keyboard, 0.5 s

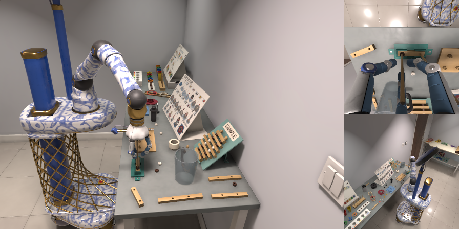R -116 591 787, 0 100 0, 37 0 93, 27, tips 0 -21 146, 18 11 146, -19 11 146. Base. Camera 701, 2 45 89, 100 -5 0

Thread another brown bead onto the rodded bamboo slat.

> a2 r94 w3
